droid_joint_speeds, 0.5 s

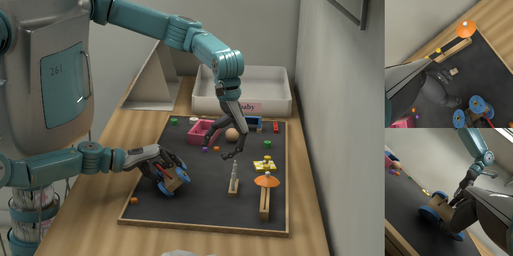R joints 17 23 -66 102 -62 -35 85, 421 33 51, 60 35 -72, 62 36 70, 26, tips 15 20 124, 15 77 125, 6 45 63. L joints 80 14 -81 64 71 -86 76, 540 60 134, -49 -27 -83, -75 -35 56, 45, tips 15 -12 125, 24 -73 125, 7 -72 125. Torso joints 329. Base. Camera 1039 -1370 791, -34 86 -37, 93 37 1

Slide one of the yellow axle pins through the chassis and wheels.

[0.00, 0.00, 0.00, 0.00, 0.00, 0.00, 0.00, 0.88, 0.000, 0.000, 0.000, 0.000, 0.000, 0.000, 0.000, 0.000, 0.000, 0.12, 0.17, -0.17, 0.17, -0.46, 0.32, -0.08, 0.71, 0.002, -0.029, -0.002, 0.000, 0.013, -0.002, 0.000, 0.007, -0.003, 0.001, 0.000, 0.000, 0.000]
